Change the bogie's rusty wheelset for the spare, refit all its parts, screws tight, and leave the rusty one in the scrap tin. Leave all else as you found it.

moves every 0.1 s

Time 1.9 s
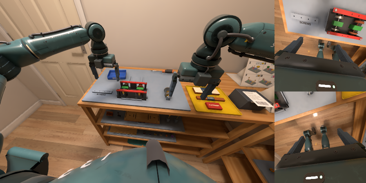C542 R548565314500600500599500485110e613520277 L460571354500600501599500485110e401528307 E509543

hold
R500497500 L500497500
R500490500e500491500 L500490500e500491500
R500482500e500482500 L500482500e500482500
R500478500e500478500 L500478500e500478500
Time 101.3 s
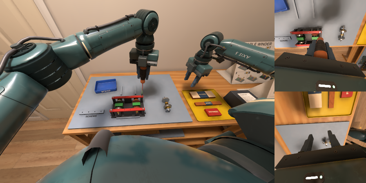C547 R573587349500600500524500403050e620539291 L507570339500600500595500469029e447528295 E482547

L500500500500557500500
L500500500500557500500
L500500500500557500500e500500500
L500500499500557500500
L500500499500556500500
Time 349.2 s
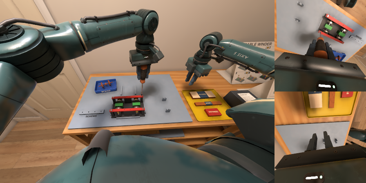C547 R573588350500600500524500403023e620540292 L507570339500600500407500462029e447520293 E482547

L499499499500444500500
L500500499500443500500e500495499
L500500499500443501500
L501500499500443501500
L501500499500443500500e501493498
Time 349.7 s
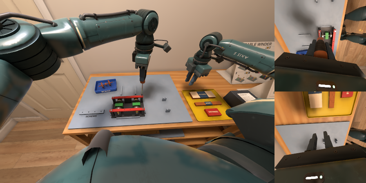C547 R573588350500600500524500403023e620540292 L507570339500600500489500401029e447518293 E482547

L500500500500444500500
L500499500500444500500
L501500500500443500500e502493498
L501500500500443500500
L501500499500443501500
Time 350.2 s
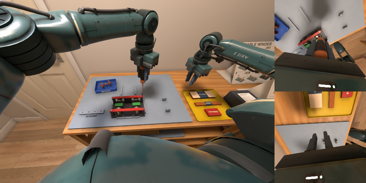C547 R573588350500600500524500403023e620540292 L507570339500600500582500442029e448514292 E482547

L501500500500443501500e504493497
L500500501500444500500
L500499500500444500500
L500499500500443500500e503492497
L501500501500443500500
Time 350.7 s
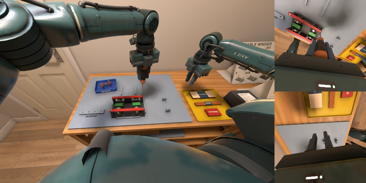C547 R573588350500600500524500403023e620540292 L507570339500600500590500544029e450511290 E482547

L501500501500443500500e505491496
L500500501500443500500
L500500500500447501500
L500503500500467500500
L500506500
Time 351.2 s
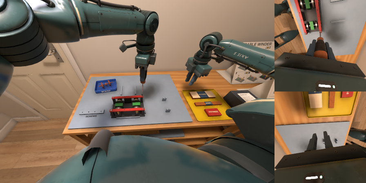C547 R573588350500600500524500403023e620540292 L508571339500600500528500596029e451508289 E482547

L499505500
L501503500500500500500
hold
hold
L500503500500525499500e498502501
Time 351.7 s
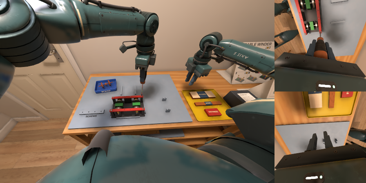C547 R573588350500600500524500403023e620540292 L508571339500600500532500595029e452508289 E482547

L500503499500548499500
L500503499500557499500
L501503499500558499500e495508504
L501503500500558499500
L501503500500558499500
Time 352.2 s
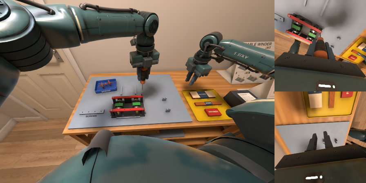C547 R573587350500600500524500403023e620540292 L507571339500600500598500520029e449511291 E482547

L500503500499558499500e496508503
L500503500499558499500
L500503499500558499500
L500503499500558499500e496507503
L500503500499558499500
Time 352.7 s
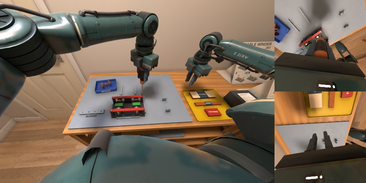C547 R573588350500600500524500403023e620540292 L507571339500600501565501424029e448515292 E482547

L501503500499558499500
L500503500499558499500e498507502
L500503500499559499500
L501503500499558500500
L501503499499558500500e500507502
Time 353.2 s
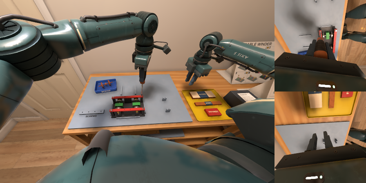C547 R573588350500600500524500403023e620540292 L507571339499600501464500407029e447519293 E482547

L500503499499558499500
L500503500499558499500e498505501
L500503500499558500500
L501503500499558500500
L501503500499558500500e501505501
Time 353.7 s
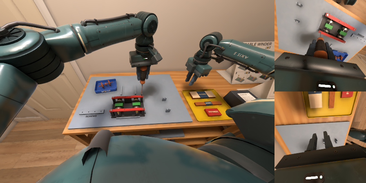C547 R573588350500600500524500403023e620540292 L507571339500600501401500487029e447521294 E482547

L501503500499554500500
L500499499499535500500
L500496499500510500500
L499495499500479500500
L499497499499455500500e502494499
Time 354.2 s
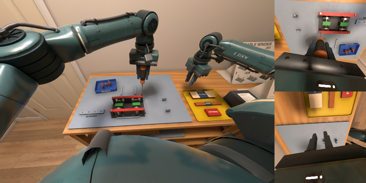C547 R573588350500600500524500403023e620540292 L507570339500600500400500504029e447522294 E482547

L500499500499445500500
L500500500500444501500
L500500499500444501500e501495499
L500500499500443500500
L500499499500443500500e499495499
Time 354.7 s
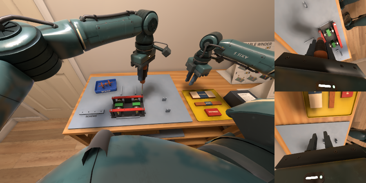C547 R573588350500600500524500403023e620540292 L507570339500600500448500414029e447519293 E482547

L500500499500443500500
L500500500500444501500e502493498
L500500500500444501500
L501499499500443500500
L501500499500443500500e501493498
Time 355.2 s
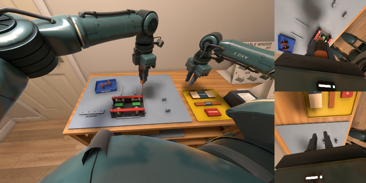C547 R573588350500600500524500403023e620540292 L507570339500600500550500414029e447516292 E482547

L500500500500443500500
L501500500500443500500
L501500500500443500500e504493498
L501500500500444501500
L501499500500444501500e504492496
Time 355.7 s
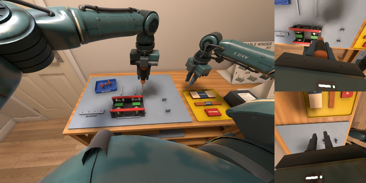C547 R573588350500600500524500403023e620540292 L508570339500600500600500502029e449512291 E482547

L500499501500443500500
L500500501500443500500e503493497
L500500501500443500500
L501500501500444500500e505491496
L500501500500447500500
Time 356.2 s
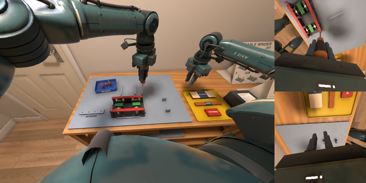C547 R573588350500600500524500403023e620540292 L508571339500600500547500589029e451509289 E482547

L500503500500467500500
L499506500500488500500
L500505500
hold
hold
L501503500500525500500
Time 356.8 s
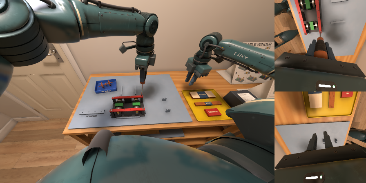C547 R573588350500600500524500403023e620540292 L507572339500600500527500596029e452508289 E482547

L501503499500549500500e496507503
L500503500500557499500
L500503500499557499500e494509503
L500504500499558499500
L500504499500558499500e495507503
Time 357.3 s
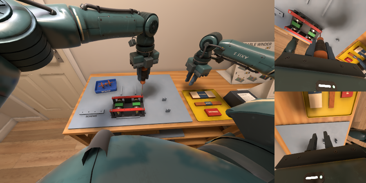C547 R573588350500600500524500403023e620540292 L507572339500600500595500530029e450512291 E482547

L500504499500558499500e495507503
L500504499500558499500e496508504
L500504500499558499500e497509503
L500504500499558499500e496510503
L500504500499558499500e496510503
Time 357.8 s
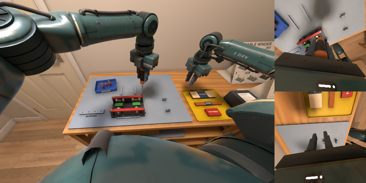C547 R573588350500600500524500403023e620540292 L507571339500600500572500431029e448515292 E482547

L500504500499558499500e498509503
L500504500499558499500e497508502
L501504499499559500500e499508502
L501504499499559500500e499508502
L500504500499558500500e499508502
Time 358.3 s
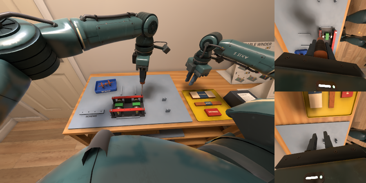C547 R573588350500600500524500403023e620540292 L507572339499600501474501404029e447518293 E482547

L500504500499558499500e498508502
L500504500499558499500e499507502
L501504500499558500500e500507501
L501504500499558500500e502507502
L500504500499558500500e501507502
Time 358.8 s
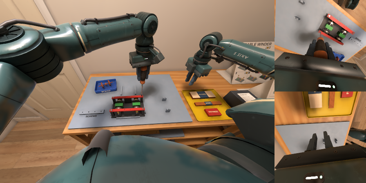C547 R573588350500600500524500403023e620540292 L507572340500600501403500477029e447521294 E482547

L500503500499554500500e500506501
L500500500499534500500
L500496499499509500500
L499495499500480500500
L499497499500456500500
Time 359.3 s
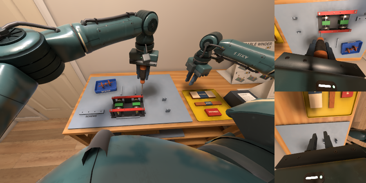C547 R573588350500600500524500403023e620540292 L507570339500600500401500514029e447521294 E482547

L500500500500445500500e500495499
L500500499500443501500
L500500499500443501500
L500500499500444500500e499494498
L500500499500444500500
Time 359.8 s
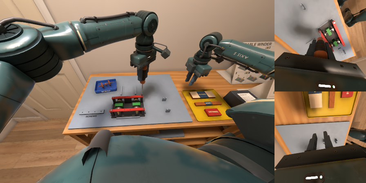C547 R573588350500600500524500403023e620540292 L507571339500600500439500421029e447519293 E482547

L500499499500443500500
L500500499500443500500e501494499
L500500500500443500500
L501500500500443500500e503493498
L501500500499444500500
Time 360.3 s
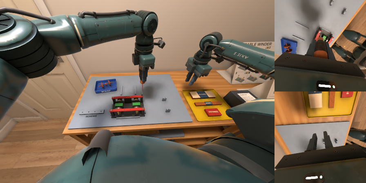C547 R573588350500600500524500403023e620540292 L507571339500600500541500409029e447516292 E482547

L501499500500444501500
L501500500500443501500e503492497
L501500500500443500500
L500499500500443500500
L500500500500444500500e503492497
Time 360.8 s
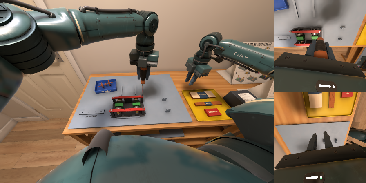C547 R573588350500600500524500403023e620540292 L507571339500600500600500492029e449513291 E482547

L501500501500443500500
L501500501500443500500
L500500501500443500500e504492497
L500499500500444501500
L500500500500448501500
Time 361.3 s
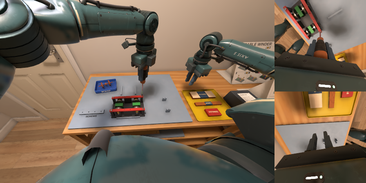C547 R573588350500600500524500403023e620540292 L508571339500600500555500583029e451508289 E482547

L500504501500467500500
L499506501500488500500
L500505500
hold
hold
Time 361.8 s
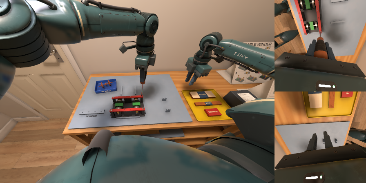C547 R573588350500600500524500403023e620540292 L508572339500600500528500596029e452508290 E482547

L500505499500524499500e498502502
L500505499500548499500e496505503
L500506499500558499500e495509505
L501506500500559500500e495511504
L501506500500559500500e495511504
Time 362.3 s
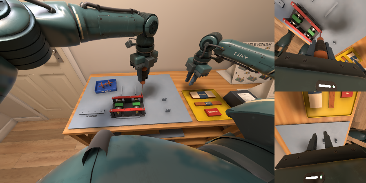C547 R573588350500600500524500403023e620540292 L507572339500600500587500549029e450511291 E482547

L500506500500559499500e495510505
L500506500499558499500e495509503
L500506500499558499500e496509503
L500506499500559499500e495509504
L500506499500559499500e495510504
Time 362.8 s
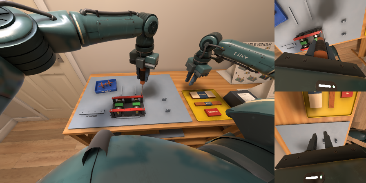C547 R573588350500600500524500403023e620540292 L507572339500600501584501446029e448514292 E482547

L500505500499559499500e497510503
L500505500499559499500e497509503
L500505500499559500500e498508502
L501505500499559500500e499510502
L500505500499559500500e499510503
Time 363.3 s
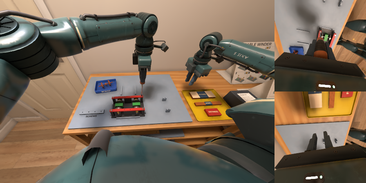C547 R573588350500600500524500403023e620540292 L507572339500600501492501400029e447518293 E482547

L500505500499559500500e499508502
L500505500499559500500e500507502
L500505500499560500500e500508502
L500505500499560500500e500508502
L500505500499556500500e501507502
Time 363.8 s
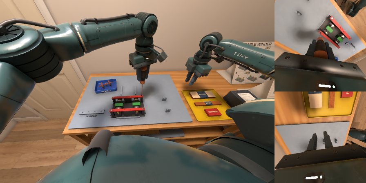C547 R573588350500600500524500403023e620540292 L507572340500600501409500458029e447520294 E482547

L500505499499537500500e500504501
hold
hold
hold
L500505499499498501500
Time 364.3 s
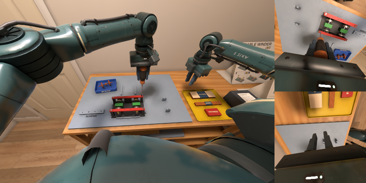C547 R573588350500600500524500403023e620540292 L507572340500600501401500487029e447521294 E482547

L500504499499493501500
L500497499499494500500
L500491498499494500500
L500489495500479500500
L501493493500460500500
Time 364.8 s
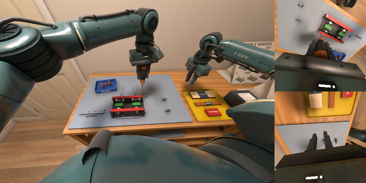C547 R573588350500600500524500403023e620540292 L507569338500600500406500466029e446519293 E482547

L501497492500449500500e496491498
L501499491500445501500e497489497
L500499490500444501500e496490497
L501499490500443500500e495491497
L501498490500443500500e496491497
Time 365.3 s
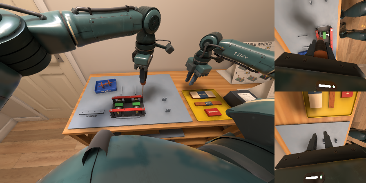C547 R573588350500600500524500403023e620540292 L507568333500600500479500402029e444514292 E482547

L501498490500443500500e497490497
L501499490500443500500e497489496
L501499490499444500500e497488495
L501498490499444500500e498487495
L501498490500443500500e498487495
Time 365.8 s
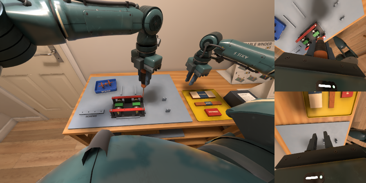C547 R573588350500600500524500403023e620540292 L508567328500600500576500435029e443508290 E482547

L501499490500443501500e499486493
L501499490500443500500e501485493
L501498490500444500500e501484492
L500498490500444500500e502483491
L501499491500443500500e504483490
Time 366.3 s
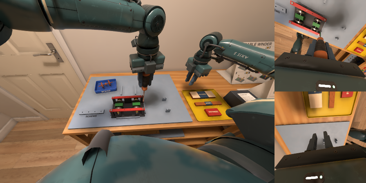C547 R573588350500600500524500403023e620540292 L508567322500600500594500535029e443500285 E482547

L501499491500443500500e505483490
L501499491500445501500e507483489
L501500492500450500500e507484490
L501504493500464500500
L500506496500480500500
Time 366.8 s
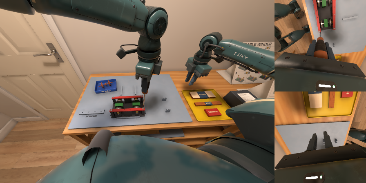C547 R573588350500600500524500403023e620540292 L509567318500600500528500596029e446492280 E482547

L500504498500492500500
hold
L500500500
hold
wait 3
L500502500
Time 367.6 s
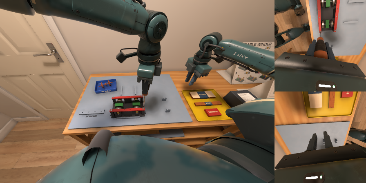C547 R573588350500600500524500403023e620540292 L509569317500600500522500598029e447491280 E482547

L499505500
L499508499
L499508499
L500505500
hold
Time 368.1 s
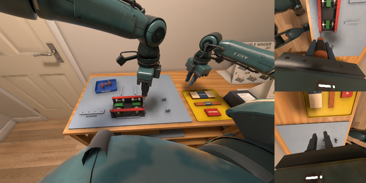C547 R573588350500600500524500403023e620540292 L509571317500600500521500598029e447492281 E482547

hold
L500504500500523500500
L500504500500546500500e492512508
L500504500500554500500e491514509
L500504499500555499500e491515509
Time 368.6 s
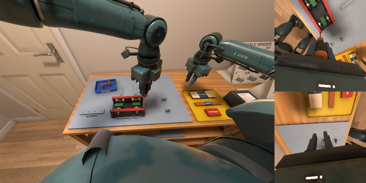C547 R573588350500600500524500403023e620540292 L509571317500600500575500566029e444496284 E482547

L500504499500556499500e491515509
L500504500500556499500e492516509
L500504500500556500500e493517509
L500504500499555500500e494516508
L500504500499555499500e494515507
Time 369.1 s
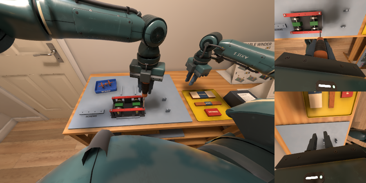C547 R573588350500600500524500403023e620540292 L508571317499600500595501469029e440503288 E482547

L500504500499556499500e494515506
L500504499500556499500e495515506
L500504499499556499500e495514506
L500504500499556499500e496515506
L500504500499555500500e497514505
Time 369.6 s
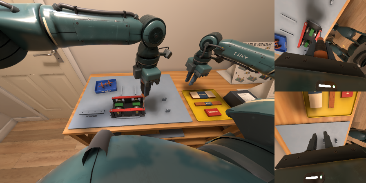C547 R573588350500600500524500403023e620540292 L508571317500600501521501402029e438510290 E482547

L500504500499555500500e498513504
L500504500499556500500e498513504
L500504500499556500500e498513504
L500504500499556500500e499513504
L500504500499556500500e498511503
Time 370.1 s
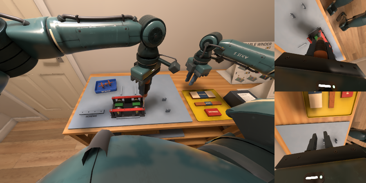C547 R573588350500600500524500403023e620540292 L508571317500600501427500432029e437516292 E482547

L500503500499555500500e499509502
L500503499499555500500
L500503500499556500500
L500503500499556500500e500508502
L500502500499551500500
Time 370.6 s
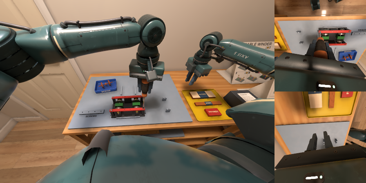C547 R573587350500600500524500403023e620540292 L508571317500600501404500528029e437520293 E482547

L500498499499532501500
L500495499500508501500
L499494499500479500500
L499497500500456500500e499492498
L500500500500446500500
